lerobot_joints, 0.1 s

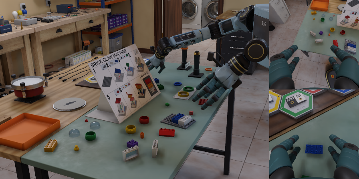R joints 36 65 -48 86 -147 73 -7, 530 -540 72, 30 -52 -80, -86 -50 0, 79, tips 19 -47 131, 19 47 131, -19 47 131, -19 -47 131. L joints 84 110 -83 134 -94 45 -81, 441 358 258, 66 -21 -72, -30 -95 0, 85, tips 19 50 131, 19 -51 131, -19 -50 131, -19 50 131. Torso joints 700. Base. Camera 685 1376 669, -2 -94 -35, -100 4 -4
{"right_j1.pos": 36.2, "right_j2.pos": 64.5, "right_j3.pos": -47.6, "right_j4.pos": 85.6, "right_j5.pos": -147.1, "right_j6.pos": 72.8, "right_j7.pos": -6.8, "right_grip.pos": 70, "right_thumb_x.pos": 18.6, "right_thumb_y.pos": -47.4, "right_thumb_z.pos": 131.3, "right_index_x.pos": 18.6, "right_index_y.pos": 47.5, "right_index_z.pos": 130.9, "right_middle_x.pos": -18.6, "right_middle_y.pos": 47.4, "right_middle_z.pos": 130.9, "right_ring_x.pos": -18.6, "right_ring_y.pos": -47.5, "right_ring_z.pos": 130.9, "left_j1.pos": 83.7, "left_j2.pos": 109.8, "left_j3.pos": -83.0, "left_j4.pos": 133.9, "left_j5.pos": -94.0, "left_j6.pos": 45.4, "left_j7.pos": -81.0, "left_grip.pos": 76, "left_thumb_x.pos": 18.6, "left_thumb_y.pos": 50.2, "left_thumb_z.pos": 131.0, "left_index_x.pos": 18.6, "left_index_y.pos": -50.8, "left_index_z.pos": 131.3, "left_middle_x.pos": -18.6, "left_middle_y.pos": -50.0, "left_middle_z.pos": 131.3, "left_ring_x.pos": -18.6, "left_ring_y.pos": 50.0, "left_ring_z.pos": 131.0, "t1.pos": 700.3, "forward.pos": 0.0, "left.pos": 0.0, "turn_left.pos": 0.0}

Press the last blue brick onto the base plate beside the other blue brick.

{"right_j1.pos": 35.8, "right_j2.pos": 61.2, "right_j3.pos": -48.7, "right_j4.pos": 81.9, "right_j5.pos": -149.6, "right_j6.pos": 72.5, "right_j7.pos": -4.0, "right_grip.pos": 71, "right_thumb_x.pos": 18.6, "right_thumb_y.pos": -47.4, "right_thumb_z.pos": 130.8, "right_index_x.pos": 18.6, "right_index_y.pos": 47.8, "right_index_z.pos": 130.9, "right_middle_x.pos": -18.6, "right_middle_y.pos": 47.8, "right_middle_z.pos": 130.9, "right_ring_x.pos": -18.6, "right_ring_y.pos": -47.8, "right_ring_z.pos": 130.9, "left_j1.pos": 83.7, "left_j2.pos": 109.8, "left_j3.pos": -83.0, "left_j4.pos": 133.9, "left_j5.pos": -94.0, "left_j6.pos": 45.4, "left_j7.pos": -81.0, "left_grip.pos": 76, "left_thumb_x.pos": 18.6, "left_thumb_y.pos": 49.8, "left_thumb_z.pos": 131.0, "left_index_x.pos": 18.6, "left_index_y.pos": -51.1, "left_index_z.pos": 131.2, "left_middle_x.pos": -18.6, "left_middle_y.pos": -50.4, "left_middle_z.pos": 131.2, "left_ring_x.pos": -18.6, "left_ring_y.pos": 50.4, "left_ring_z.pos": 131.0, "t1.pos": 700.3, "forward.pos": 0.0, "left.pos": 0.0, "turn_left.pos": 0.0}
